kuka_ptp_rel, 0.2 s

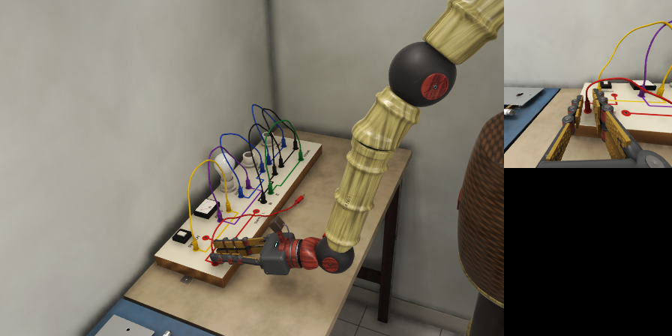R joints -35 43 84 36 -151 64 -7, 679 307 74, 97 14 -21, 15 -99 -1, 20. Torso joints 395. Base. Camera 145 1004 878, 43 -71 -55, -88 -46 -9

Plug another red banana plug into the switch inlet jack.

PTP_REL {A1 -1.96, A2 -7.67, A3 3.32, A4 5.00, A5 5.60, A6 -2.62, A7 8.18}
